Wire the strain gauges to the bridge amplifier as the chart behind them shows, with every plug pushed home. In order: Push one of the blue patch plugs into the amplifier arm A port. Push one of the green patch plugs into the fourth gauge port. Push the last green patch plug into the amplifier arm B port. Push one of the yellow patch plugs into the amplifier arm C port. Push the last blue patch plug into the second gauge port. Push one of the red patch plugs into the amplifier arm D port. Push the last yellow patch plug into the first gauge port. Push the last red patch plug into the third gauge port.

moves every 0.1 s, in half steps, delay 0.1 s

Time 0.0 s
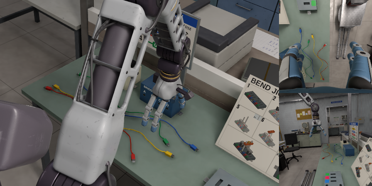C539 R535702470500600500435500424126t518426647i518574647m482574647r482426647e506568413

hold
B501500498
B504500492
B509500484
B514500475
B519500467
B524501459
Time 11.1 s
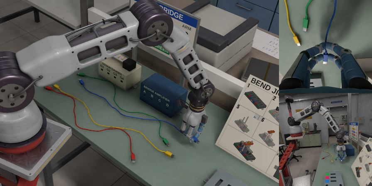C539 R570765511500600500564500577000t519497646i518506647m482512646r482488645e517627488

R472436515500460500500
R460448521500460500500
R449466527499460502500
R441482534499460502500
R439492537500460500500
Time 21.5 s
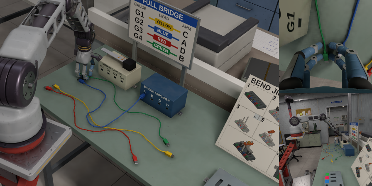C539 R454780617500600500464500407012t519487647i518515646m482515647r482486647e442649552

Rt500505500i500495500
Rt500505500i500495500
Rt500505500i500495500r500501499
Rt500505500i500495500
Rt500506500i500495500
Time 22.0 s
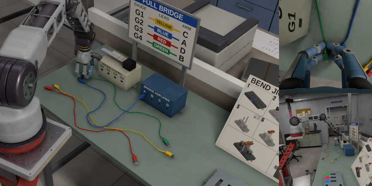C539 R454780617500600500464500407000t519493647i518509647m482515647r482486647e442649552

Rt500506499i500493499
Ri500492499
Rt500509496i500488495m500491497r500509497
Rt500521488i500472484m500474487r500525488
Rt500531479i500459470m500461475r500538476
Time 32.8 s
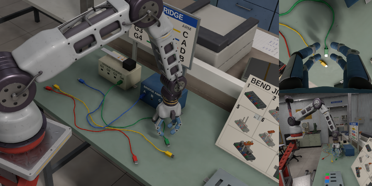C539 R547771518500600500597500525026t518479647i518521647m482521647r482479647e510623498

R501500498
hold
R500502500
R500516500500504500500
R500530500500508500500
R501536498
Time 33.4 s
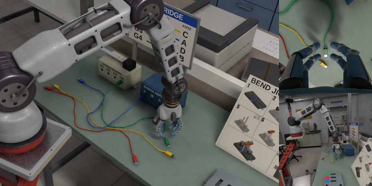C539 R547773518500600500597500523026t518479647i518521647m482521647r482479647e511625498

R500534500500504500500t500502500i500498500m500498500r500502500
R500528500t500505500i500495500m500495500r500505500
R500520500t500505500r500505500
R500510500t500505500i500495500m500495500r500505500
R500504500t500505500i500495500m500495500r500505500
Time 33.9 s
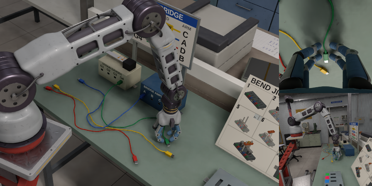C539 R547780518499600500598501521017t518484647i518517647m482517647r482483647e513631498

Rt500505500i500495500m500495500r500505500
Rt500505500i500495500m500495500r500505500
Rt500505500i500495500m500500499r500501500
Rt500505500i500495500m500500499r500500499
Rt500506500i500495500
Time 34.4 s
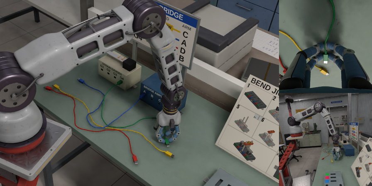C539 R547780518500600500598500521003t518491647i518510647m482515647r482486647e513631498

Rt500506500i500494500
Rt500507499i500493499
Rt500503499i500492499
Rt500510495i500487494m500490496r500510496
Rt500522488i500471483m500474487r500526487
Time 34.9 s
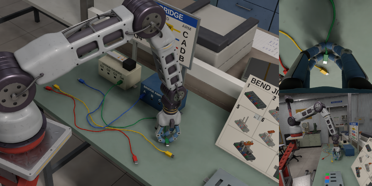C539 R547780518500600500598500521000t518493649i518508649m482515647r482486647e513630498

Rt500532479i500459469m500461476r500538476
Rt500533478i500457466m500459473r500540473
hold
R500494500
R500480500
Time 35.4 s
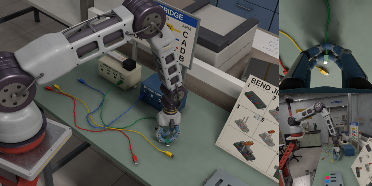C539 R547780518500600500598500521000t518496647i518506647m482514646r482490645e513630498

R499462502500494500500
R495448504500484500500
R493446507500472500500
R491452509500464500500
R490460510500460500500
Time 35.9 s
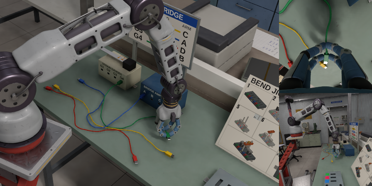C539 R546769519500600500594500534000t518496647i518506647m482514646r482490645e509620498

R489464512500460500500
R487468515500458500500
R486470517500458500500
R483470517500460500500
R479474519500460500500
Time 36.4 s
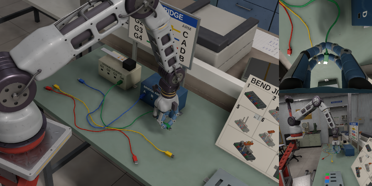C539 R543761522500600500576500565000t518496647i518506647m482514646r482490645e505613499

R478478524500458500500
R477480525499458502500
R475484524499460502500
R474488526500460500500
R474490526500460500500
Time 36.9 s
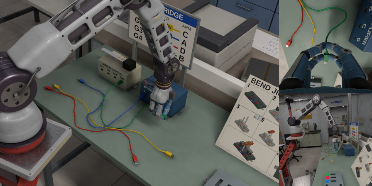C539 R537756528500600500548500588000t518496647i518506647m482514646r482490645e500609503

R475492529500458500500
R475496529500458500500
R473498527500460500500
R473498527500460500500
R473498527500460500500
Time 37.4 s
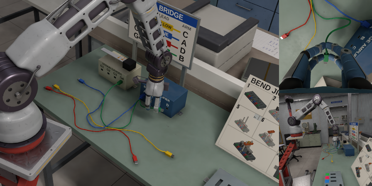C539 R530754535500600500513500599000t518496647i518506647m482514646r482490645e495607508

R473500530500458500500
R473502530500458500500
R475504531500458500500
R476504530500460500500
R476506530500460500500
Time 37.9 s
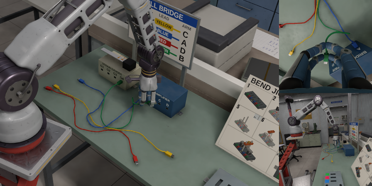C539 R524754543500600500477500597000t518496647i518506647m482514646r482490645e491608513

R479508529500460500500
R482514529502458501500
R486520530502458501500
R494526525500460500500
R502530521500460500500
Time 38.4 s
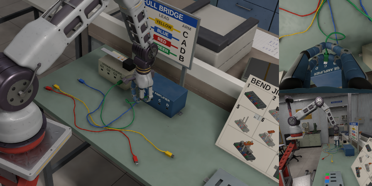C539 R519758550500600500443500582000t518496647i518506647m482514646r482490645e488612518

R510536517500460500500
R514542518500462500500
R514546518500472500500
R512542514500484500500
R510532510
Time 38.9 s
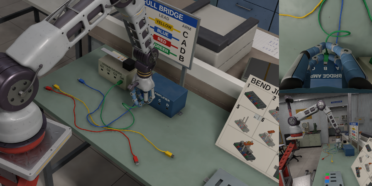C539 R522768555500600500421500562000t518496647i518506647m482514646r482490645e491623522

hold
hold
hold
R500500500
R502500501
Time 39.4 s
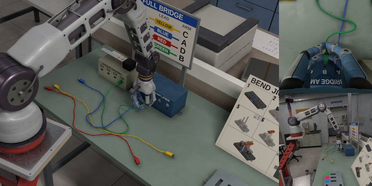C539 R523771556500600500421500561000t518496647i518506647m482514646r482490645e492625522

R509500504499494502500
R517498510495488504500
R519498511495490504500
R512498511
R509500509
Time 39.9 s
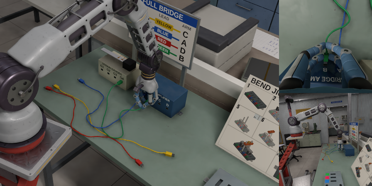C539 R526771557498600497417500556000t518496647i518506647m482514646r482490645e492627522

R506500509
R507500507
R507500507
R507498507
R504498505
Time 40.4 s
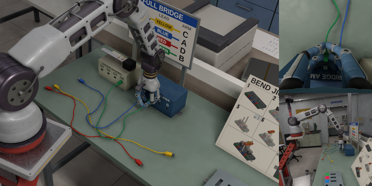C539 R527771559498600497417500556000t519496647i518506647m482514646r482490645e493629523

hold
hold
R507498507
R509498511
R512500514
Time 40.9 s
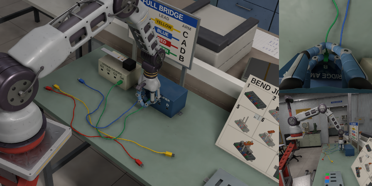C539 R528771560497600496417500556000t519496647i518506647m482514646r482490645e493629523

R513498517
R516498519
R518498520r500538474
hold
R511496515
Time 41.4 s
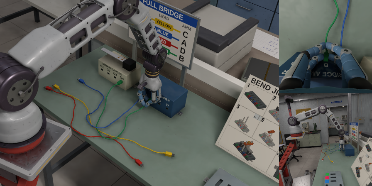C539 R529771561497600496417500556000t519496647i518506647m482514646r482490645e493631523

hold
hold
R507496507t500527482i500462472m500462477r500535478
R500496503t500511491i500480486m500478489r500519490
R499496502t500491498i500505497m500499498r500498499
R502494501t500484500i500515500m500507501r500490501
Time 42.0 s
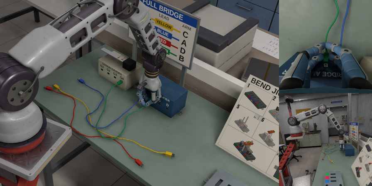C539 R528771561498600497417500556000t519493646i518506645m482514646r482488645e493630523

R501480498501500498500t500484501i500518501m500508501r500489501
R499462492504502498500t500490501i500513501m500508501r500490501
R490448473505506496500t500497500i500504500m500503500r500493501
R482446453504514498500t500501500r500499500
R481458440501526498500m500499500r500502500
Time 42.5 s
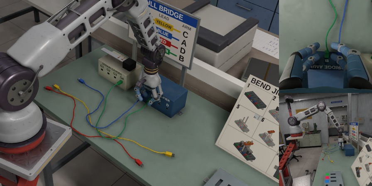C539 R527761556500600500420500560027t519478646i518522646m482522646r482476646e491618519

R486478433500534500500
R496492430500540500500r500502500
R506498430500540500500
R516502430500542500500
R518506430499542502500
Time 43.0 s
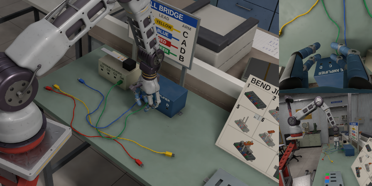C539 R526758540500600500441500581026t519479646i518521646m482521646r482479646e493611512

R522506432499540502500
R525506434500540500500
R528508434500540500500
R529508435500540500500
R529510435498540499500
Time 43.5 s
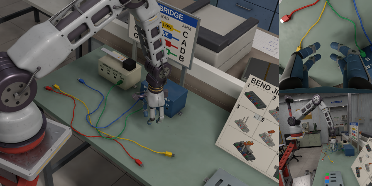C539 R533760521500600501477499597026t519479646i518521646m482521646r482479646e502610501

R528510437498542499500
R528514437500542500500
R528518437500542500500
R528522437500540500500
R527528441500538500500
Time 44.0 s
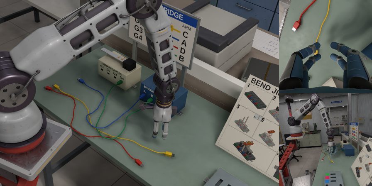C539 R540764505500600500514500599026t519479646i518521646m482521646r482479646e509612490

R522536452500530500500
R516540467500518500500
R507528483
R502510494498502499500
hold
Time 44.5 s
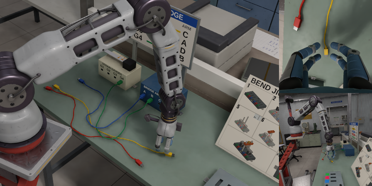C539 R543771497500600500529500596026t519479646i518521646m482521646r482479646e514618486

hold
hold
R503516502
R502530504
R502538504
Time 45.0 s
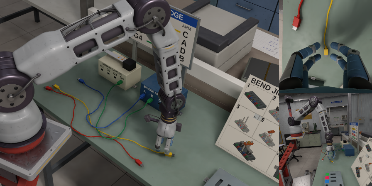C539 R544774498500600500529500596026t519479646i518521646m482521646r482479646e515621486

R500534500t500501500m500499500r500501500
R500528500t500505500i500496500m500495500r500504500
R500520500r500504500
R500510500t500505500m500495500r500504500
Rt500505500i500496500m500495500r500504500
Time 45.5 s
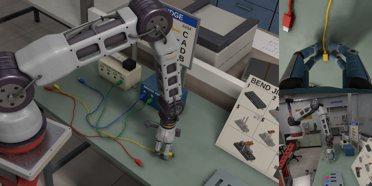C539 R544780498500600500529500596017t519484646i518518646m482517646r482483646e517626487

Rt500505500m500495500r500504500
Rt500505500i500496500m500495500r500504500
Rt500505500i500496501m500499500r500502500
Rt500505500i500496501r500499500
Rt500505500i500496500m500500499
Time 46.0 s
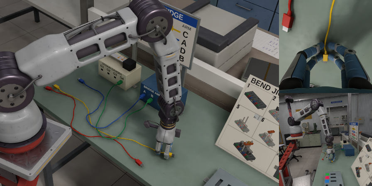C539 R544780498500600500529500596005t519492647i518513647m482514647r482485647e517626487

Rt500505500i500494500
Rt500506500i500494500
Rt500506500i500494500r500501500
R500502500t500504499i500492499
R500504500500502500500t500510495i500487494m500490496r500511496
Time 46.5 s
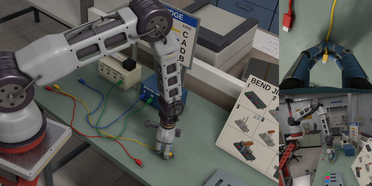C539 R544780498500600500529500596000t519495649i518510649m482514647r482484647e517626487

R500504500t500522487i500470483m500473487r500527487
Rt500531479i500458470m500461476r500539476
Rt500532477i500456466m500459472r500541472
R500494500t500531478i500457467r500540473
R499478502
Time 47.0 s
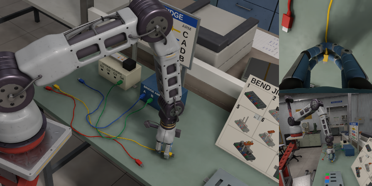C539 R544780498500600500529500596000t519497647i518507647m482513646r482488645e517626487

R498458503500494500500
R497440508500486500500
R494434515500476500500
R490434525500466500500
R487440532499460502500
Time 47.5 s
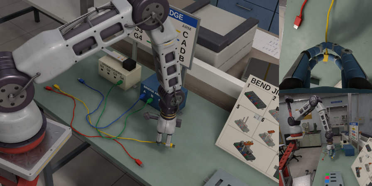C539 R543767500501600500518500598000t519497647i518507647m482513646r482488645e513617487

R484446540499460502500
R482456549500460500500
R478466555500458500500
R475476559500458500500
R475484563500458500500
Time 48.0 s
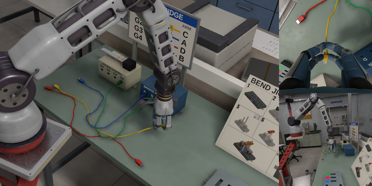C539 R537755514500600500478500597000t519497647i518508647m482513646r482488645e503606494

R476490564502460501500
R475496566502460501500
R476500564500460500500
R475502566500460500500
R478506565500460500500
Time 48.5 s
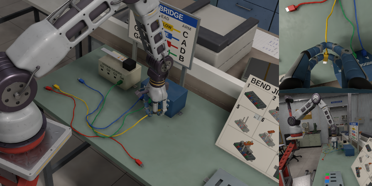C539 R531754530500600500445500583000t519498647i518508647m482513646r482488645e497606504

R482510566500458500500
R487520562500458500500
R496534554502460501500
R506546543502462501500
R514558532500468500500
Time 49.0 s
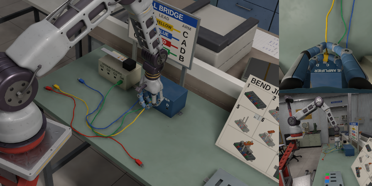C539 R529761545500600500419500559000t519498647i518508647m482513646r482488645e495615513

R517556524500476500500
R516548516
R510530510
R504514505501500498500
hold
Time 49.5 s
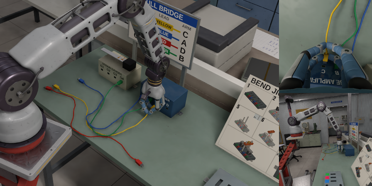C539 R532771548499600500413500550000t519498647i518508647m482513646r482488645e497625516

hold
hold
R505500506500504500500
R510500510500508500500
R512500514
R509500511
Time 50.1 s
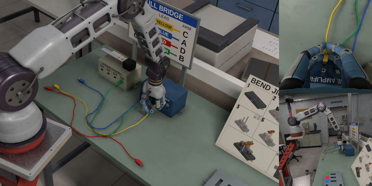C539 R533771550500600500415500552000t519498647i518508647m482513646r482488645e498626517

R507500510500502500500
R507500507
R507500507m500459473
R507500507
hold
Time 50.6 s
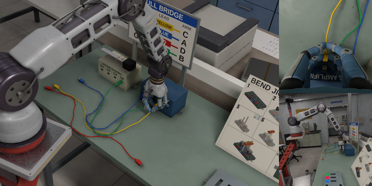C539 R535771552500600500415500553000t519498647i518508647m482513646r482488645e498628517

R504498505
hold
hold
R507498507
R511498513
R513498517
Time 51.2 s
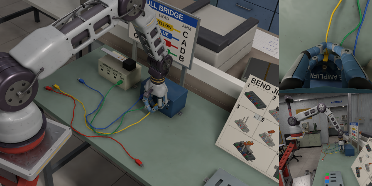C539 R536771553500600500415500553000t519498647i518508647m482513646r482489645e498629517

R513498517
R514498518
R518498520
hold
hold
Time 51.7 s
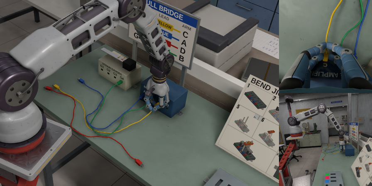C539 R537771554499600499415500553000t519498647i518508647m482513646r482489645e498630518

R506498509t499530479i500458468r500538474
R500498503t499520486i500468478m500469482r500529483
R499498502t499499496i500492493m500490495r500509495
R500496503t499483500i500511499m500506501r500493501
R499480502t499482501i500516500m500509501r500491501
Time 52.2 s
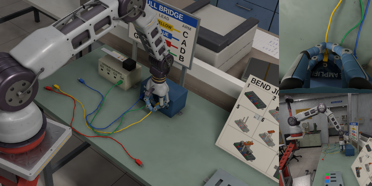C539 R537771554500600500415500553000t519494645i518507645m482513646r482487645e498629518

R493462500500498500500t500484501i500517501m500509501r500491501
R470446493500494500500t500495501i500508501m500505501r500492501
R447444492500488500500i500501500m500501500r500497500
R425458498500476500500r500501500
R413478509499466502500t500501500
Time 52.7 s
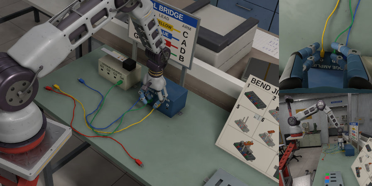C539 R529760553500600500412500548028t518478647i518522646m482522647r482477647e492616517

R408494525499460502500
R412498538500458500500i500500501
R416502548500458500500
R418502552500460500500
R420504556500460500500
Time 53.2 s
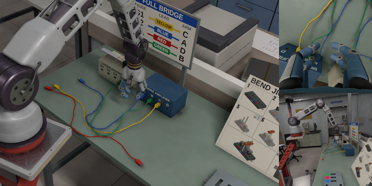C539 R507759561500600500401500515027t518479647i518522647m482521647r482479647e479612526

R422506557500460500500
R424508559500460500500
R424508559500460500500
R423508560499458502500
R423508560500458503500
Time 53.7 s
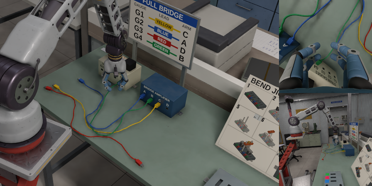C539 R487760576501600500402501479027t518479647i518522647m482521647r482479647e465615535

R425510560502460501500
R425510560502460501500
R425514560500460500500
R425516560500460500500
R426520558500460500500
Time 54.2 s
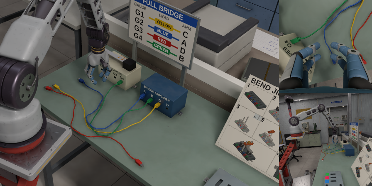C539 R468763591500600500416500446027t518479647i518522647m482521647r482479647e451621543

R430526556502462501500
R445532542502474501500
R465536529500486500500
R482524514500494500500
R494510505
